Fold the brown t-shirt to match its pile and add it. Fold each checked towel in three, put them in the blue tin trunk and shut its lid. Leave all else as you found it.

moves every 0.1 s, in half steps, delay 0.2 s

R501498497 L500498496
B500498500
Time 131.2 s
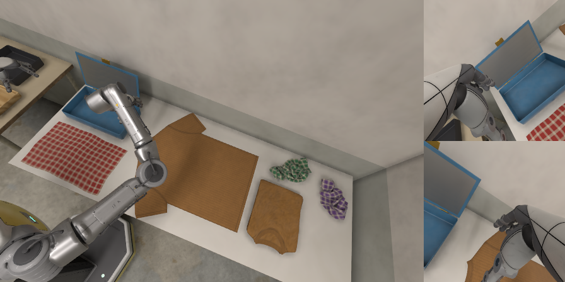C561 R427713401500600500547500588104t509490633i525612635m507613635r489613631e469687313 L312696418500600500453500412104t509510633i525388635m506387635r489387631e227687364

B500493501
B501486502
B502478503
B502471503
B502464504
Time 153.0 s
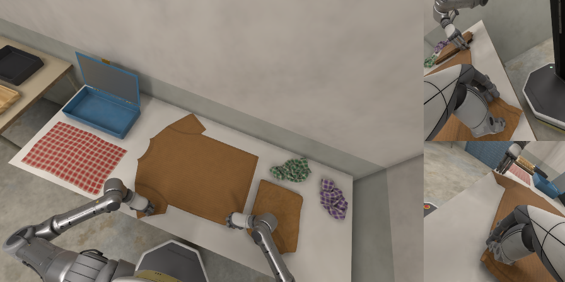C561 R567785280494600493407497536000t520554629i526560635m506559634r489556632e621746195 L449783295500600491403502525044t514479634i525419636m507419635r489418631e357734256

Rt502521488 L502512499502496499500
Rt502521488 L502512499502496499500
Rt502521488 L502512499
Rt502521488 L502512499
Rt502521488 L500510500
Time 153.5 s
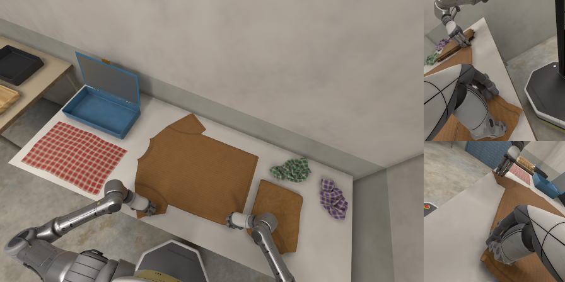C561 R567785280494600493407497536000t520554629i526560635m506559634r489556632e621746195 L449786295501600492403503523053t513484634i525415636m507414635r489414631e358736254

Rt502521488 L499510498
Rt502521488 L501510497
Rt502521488 L501510497
Rt502521488 L500508500
Rt502521488
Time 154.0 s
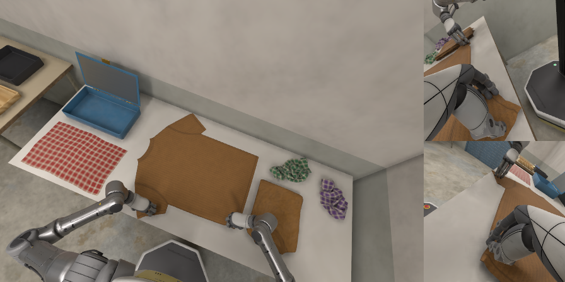C561 R567785280494600493407497536000t520554629i526560635m506559634r489556632e621746195 L450789296501600492403503523053t513484634i525415636m507414635r489414631e358737253

Rt502521488 L499502498
Rt502521488
Rt502521488
Rt502521488 Lt500498501i500502500m500501501r500501500
Rt502521488 Lt500497500r500504500
Rt502521488 Lt501490499i500505499m500502499r500506500
Rt502521488 Lt501484498i499508499m500504499r500506500
Rt502521488 Lt501487498m500504499
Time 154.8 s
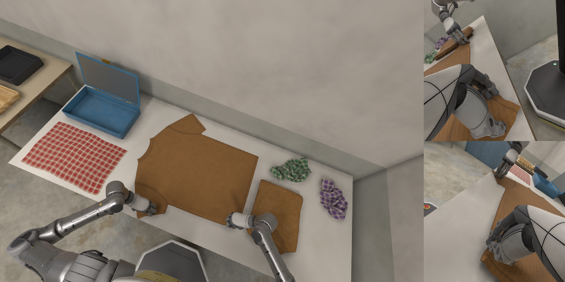C561 R568785280494600493407497536000t520554629i526560635m506559634r489556632e621746195 L450790296501600493403502523051t513483634i525416636m507415636r489416631e359737253

Rt502521488 Lt500487498i499507499m500505500r500504500
Rt502521488 Lt500494499m500505500r500504500
Rt502521488 Lt499496500i500504500m500505500r500504500
Rt502521488 Lt499500500r500504500
Rt502521488 Lt499496500i500504500m500504500r500504500
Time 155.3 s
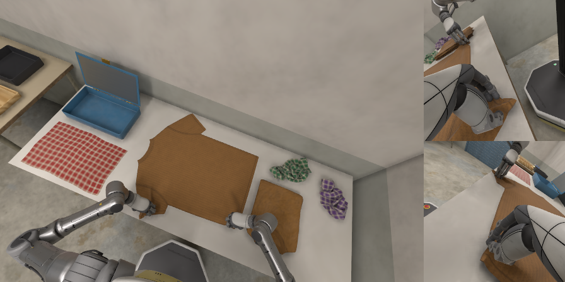C561 R568785280494600493407497536000t520554629i526560635m506559634r489556632e621746195 L450790296501600492403503523026t516466632i524426634m507421635r489423631e359738253

Rt502521488 Lt499497500m500504500r500504500
Rt502521488 Lt500493498i500505499m500505499
Rt502521488 Lt500494499m500505500r500503500
Rt502521488 Lt500493498i500505499m500505499
Rt502521488 Lt499494499m500504500r500503500
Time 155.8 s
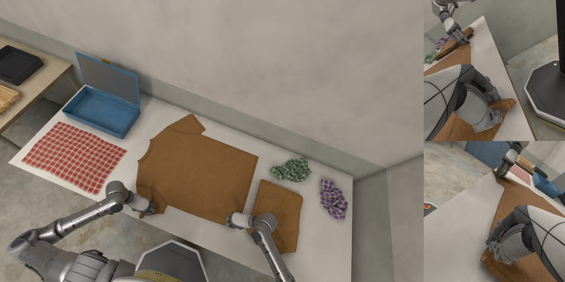C561 R568785280494600493407497536000t520554629i526560635m506559634r489556632e621746195 L450790296501600492403503523016t517461631i524432634m507426634r489429631e359738253

Rt502521488 Lt499495499i500504500m500504500r500503500
Rt502521488 Lt499496499i500503500m500504500
Rt502521488 Lt499496499i500504500m500504500r500503500
Rt502521488 Lt499495499i500504499m500504499r500503500
Rt502521488 Lt499495499i500505499m500504499r500503500
Rt502521488 Lt499494498r500503500
